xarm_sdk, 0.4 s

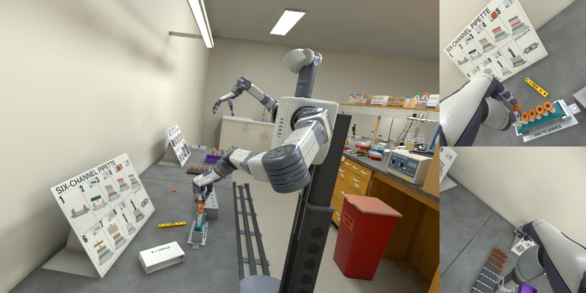R 376 -409 462, 0 0 -100, 100 0 0, 96, tips 15 -12 123, 21 106 124, 4 106 125, -13 107 122, -28 104 102. L 452 193 153, 4 0 -100, -100 -5 -3, 3, tips 15 -34 124, 15 -61 126, 7 -45 65, -10 -42 57, -22 -41 52. Base. Camera 435 1026 565, -4 -98 -22, -99 2 12
right.set_servo_cartesian([375.8, -408.7, 462.2, 179.9, 0.0, 90.0])
right.set_gripper_position(850)
right.move_thumb(14.9, -12.0, 123.1)
right.move_index(21.1, 105.6, 124.2)
right.move_middle(3.9, 106.3, 125.3)
right.move_ring(-12.6, 106.7, 121.6)
right.move_little(-28.2, 104.4, 102.2)
left.set_servo_cartesian([451.8, 192.8, 152.8, -178.0, -0.2, -87.1])
left.set_gripper_position(30)
left.move_thumb(14.8, -34.3, 124.4)
left.move_index(15.4, -60.8, 125.8)
left.move_middle(6.9, -44.6, 64.6)
left.move_ring(-9.7, -42.1, 57.3)
left.move_little(-21.8, -41.5, 52.2)
base.move(0.0, 0.0, 0.0)

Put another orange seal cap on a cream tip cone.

right.set_servo_cartesian([375.9, -408.9, 462.1, 180.0, 0.0, 90.0])
left.set_servo_cartesian([444.8, 229.1, 125.2, -178.1, -0.1, -87.1])
left.set_gripper_position(0)
left.move_thumb(15.1, -41.6, 122.3)
left.move_index(16.5, -52.9, 123.6)
left.move_middle(6.9, -44.7, 64.6)
left.move_ring(-9.8, -41.8, 57.4)
left.move_little(-21.2, -40.6, 52.9)
